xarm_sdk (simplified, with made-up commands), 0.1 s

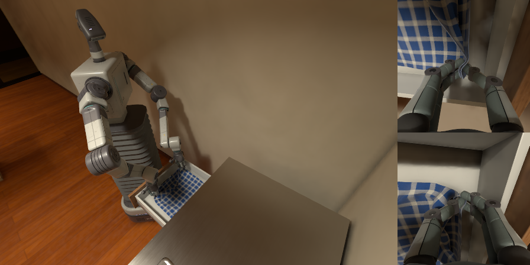R 171 -363 661, -16 10 -98, -76 62 19, 0, tips 0 -6 146, 12 2 147, -12 2 147. L 363 -186 685, 5 -12 -99, -68 72 -12, 0, tips 0 6 147, 12 -7 148, -12 -6 148. Camera 480 -1094 1747, 3 77 -63, 99 -8 -6
right.set_servo_cartesian([170.7, -362.7, 660.8, 169.0, -1.3, -129.1])
right.set_gripper_position(0)
right.move_thumb(0.0, -6.2, 145.5)
right.move_index(11.5, 2.4, 146.5)
right.move_middle(-11.5, 1.9, 147.4)
left.set_servo_cartesian([363.0, -186.4, 685.2, -173.2, -2.7, -137.1])
left.set_gripper_position(0)
left.move_thumb(0.0, 6.5, 146.6)
left.move_index(11.5, -6.6, 147.6)
left.move_middle(-11.5, -6.3, 147.5)

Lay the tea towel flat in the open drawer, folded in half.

right.set_servo_cartesian([167.3, -358.9, 652.7, 162.7, -1.9, -128.5])
right.move_thumb(0.0, 5.9, 139.6)
right.move_index(11.5, -5.7, 142.5)
right.move_middle(-11.5, -9.0, 142.3)
left.set_servo_cartesian([363.1, -186.3, 685.3, -173.2, -2.7, -137.1])
left.move_thumb(0.0, -8.0, 139.8)
left.move_index(11.5, 4.8, 142.8)
left.move_middle(-11.5, 4.9, 142.8)
